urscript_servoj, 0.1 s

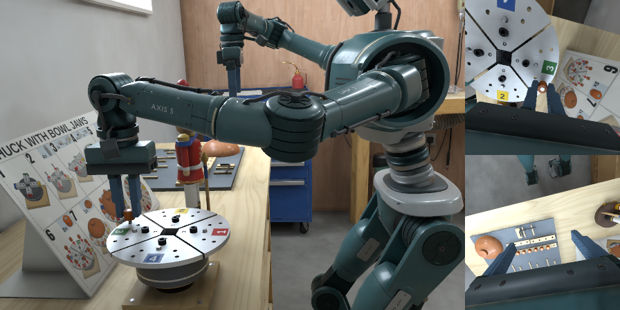R joints 116 33 -90 103 -65 99 -108, 402 -108 283, 0 0 -100, 0 100 0, 110. L joints 79 49 -65 68 77 -102 -75, 552 389 134, 0 0 -100, 100 -1 0, 19. Torso joints 405. Base. Camera 281 1023 403, 12 -96 -26, -99 -11 -6
servoj([2.0243, 0.5835, -1.5724, 1.8031, -1.1413, 1.7204, -1.8866]) # right
rq_move(0) # right
servoj([1.3711, 0.8582, -1.1426, 1.1897, 1.3418, -1.7758, -1.3009]) # left
rq_move(212) # left
set_torso([0.405])
set_base([0.000, 0.000, 0.0000])

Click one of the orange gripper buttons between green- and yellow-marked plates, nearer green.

servoj([2.0240, 0.5824, -1.5727, 1.8017, -1.1416, 1.7205, -1.8870]) # right
servoj([1.3657, 0.8562, -1.1438, 1.1838, 1.3398, -1.7698, -1.3042]) # left
rq_move(255) # left
set_base([0.000, 0.000, 0.0001])
